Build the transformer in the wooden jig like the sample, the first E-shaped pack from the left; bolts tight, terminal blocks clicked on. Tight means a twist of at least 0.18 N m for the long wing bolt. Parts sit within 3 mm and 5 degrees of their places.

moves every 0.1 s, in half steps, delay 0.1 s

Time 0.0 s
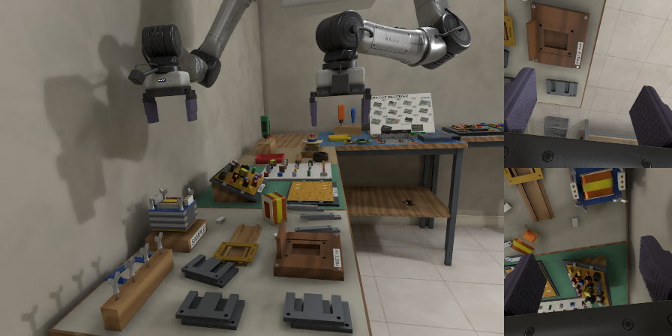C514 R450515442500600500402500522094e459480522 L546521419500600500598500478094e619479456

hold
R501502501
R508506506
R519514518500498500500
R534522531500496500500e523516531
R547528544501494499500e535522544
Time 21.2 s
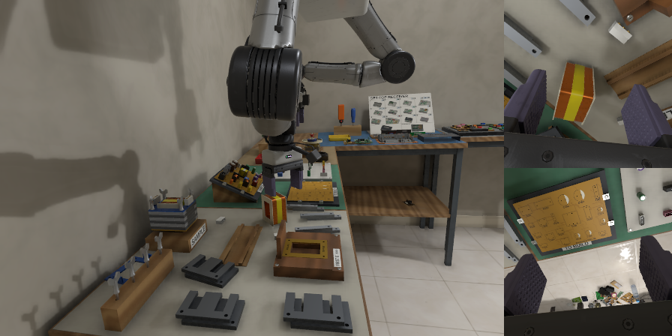C514 R538533532500600500531500595094e618489514 L516566444500600500415500447076e504498368

hold
hold
hold
L491516522500498500484
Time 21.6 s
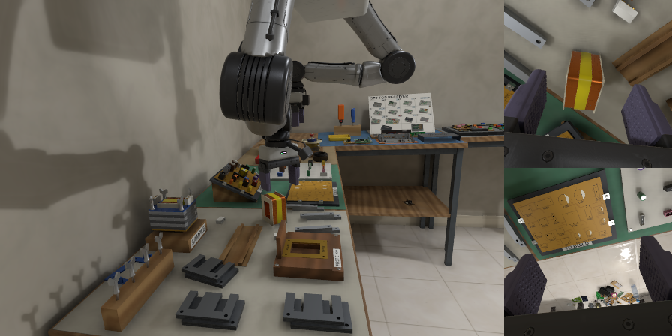C514 R538533532500600500531500595094e618490514 L514564450500600500409500458076e502499371

L483530540
L478538550
L480540540
L489542524
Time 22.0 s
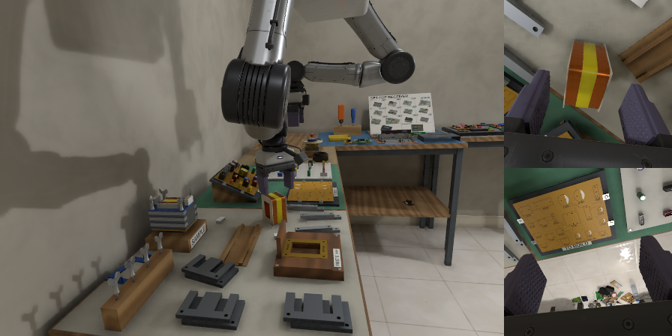C514 R538533533500600500531500595094e618490514 L512569456500600500410500457066e501502378

L497540511
L499540501
L500536500
L500522500
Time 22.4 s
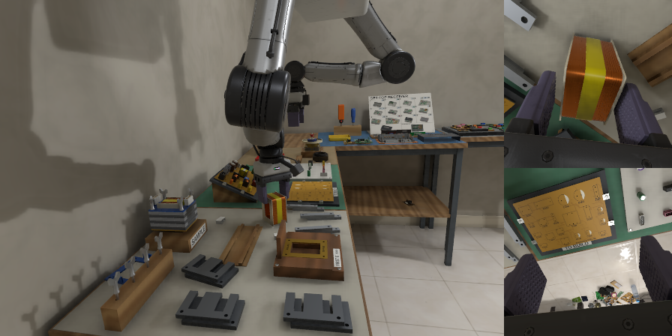C514 R538533532500600500531500595094e618490514 L510578459500600500410500457060e502503383

L501508499
hold
L500500500500500500460
L500500500500500500460
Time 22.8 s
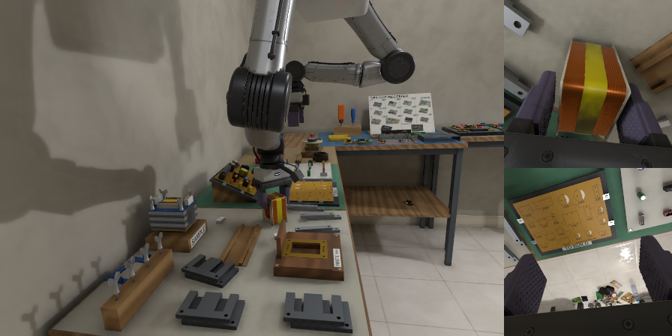C514 R538533532500600500531500595094e618490514 L510581459500600500410500457060e503504384

L500500500500500500460
L500500500500500500460
L500500500500500500460
L500500500500500500490
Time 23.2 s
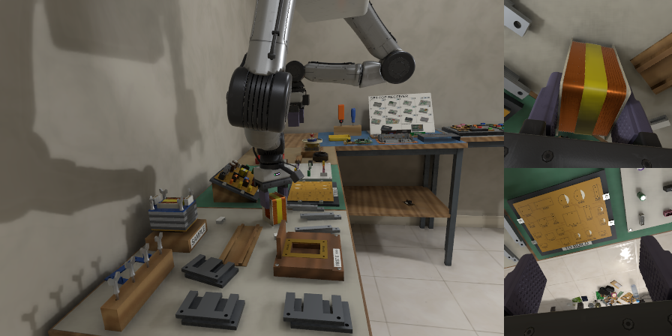C514 R538533532500600500531500595094e618490514 L510581459500600500410500457047e503504384

L500500500500500500490
L500500500500500500490
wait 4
L502482493500496500500
L503464483499490499500
L510450458497478500500e505484449
L518442431496466501500
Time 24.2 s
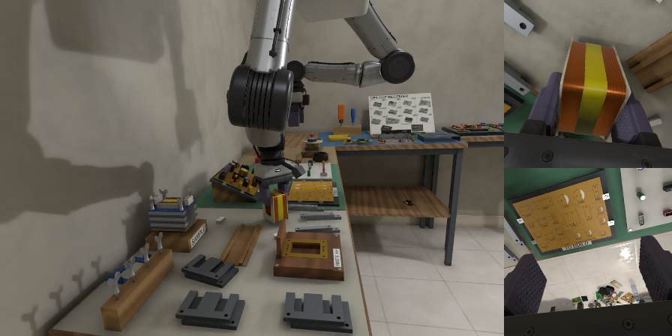C514 R538533532500600500531500595094e618490514 L511578458500600500411500454047e503503381

L523440410496458501500
L528442403496454501500
L526444402494452500500
L525448400494450500500
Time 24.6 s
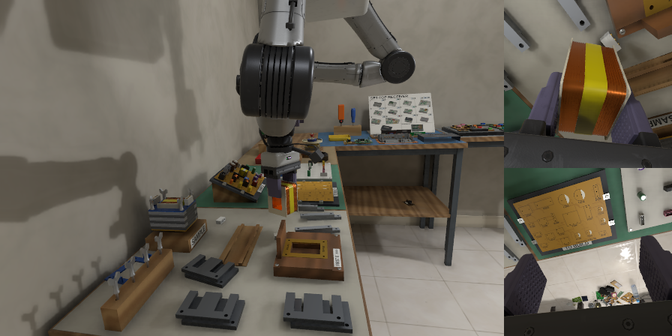C514 R538533532500600500531500595094e618489514 L515567441500600497427498431047e509497364

L526460396494448500500
L528476395493448498500e527440417
L528510403494454497500e521448437
L521538420496460498500e520462457
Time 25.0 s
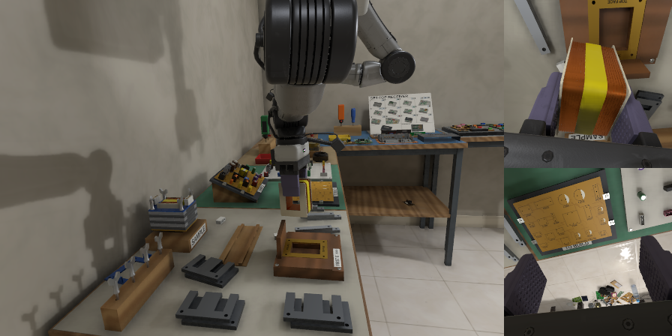C514 R538533532500600500531500595094e618489514 L521559420503600493457495410047e516486346

L516554444496472498500
L511548468497484500500
L503528486
hold
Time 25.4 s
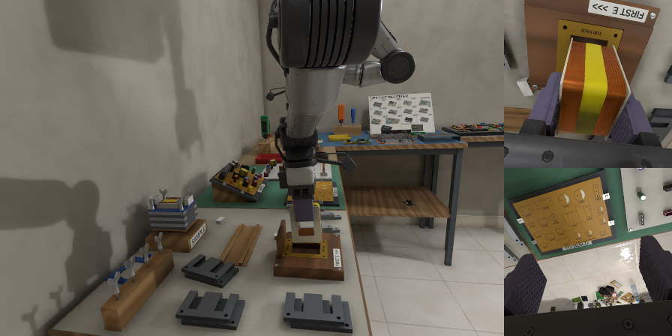C514 R538533532500600500531500595094e618489514 L525570407505600492478493403047e520482341

L499496499
L499496501
L499498501
L496508501
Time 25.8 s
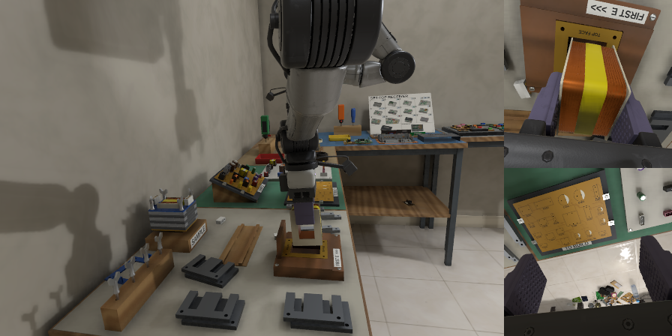C514 R538533532500600500531500595094e618489514 L525570407505600492478493403047e520482341

L491516503
L493518504
L497514503
L499506501
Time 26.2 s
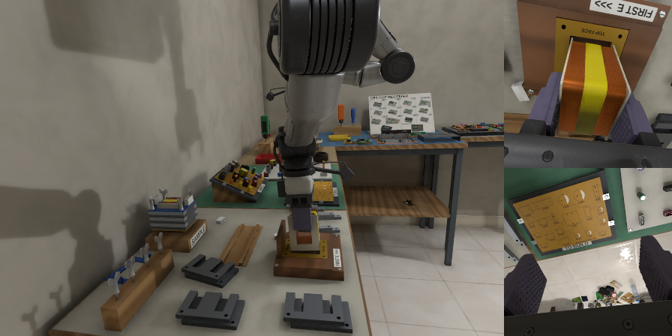C514 R538533532500600500531500595094e618489514 L523573408505600492477493403047e520483343

L497500503
L497498503503500500500
L500500500507500502500
L503500497510500505500
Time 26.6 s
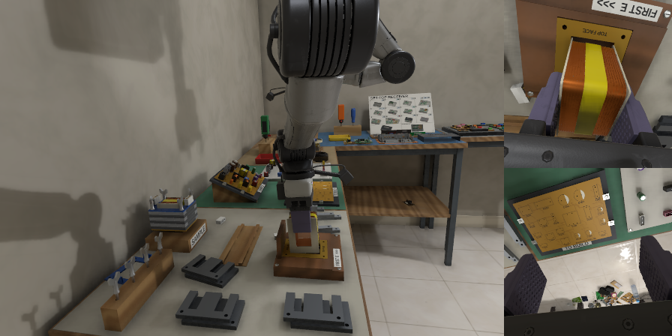C514 R538533532500600500531500595094e618489514 L523575408505600493478494403047e520484343

L503500497508500506500
L503502497507500504500
L501504499507500504500
L501508499
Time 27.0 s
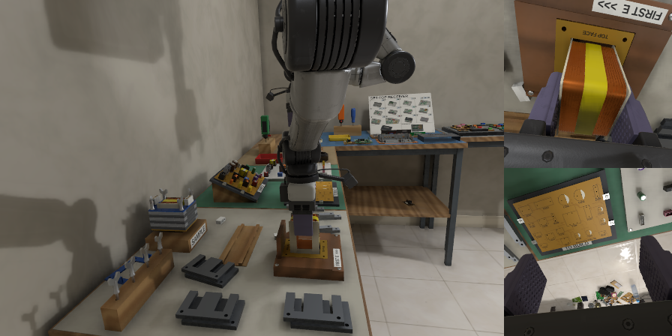C514 R538533532500600500531500595094e618489514 L524576407501600498478499403047e521483342

L500510500
L500506500
hold
hold
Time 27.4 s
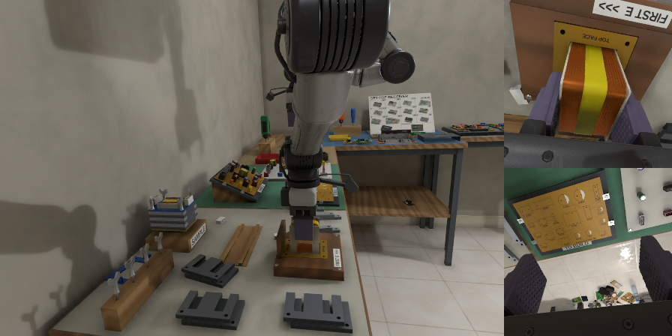C514 R538533532500600500531500595094e618489514 L524579407500600499478500402047e522483342

L500500500500500500511
hold
hold
hold
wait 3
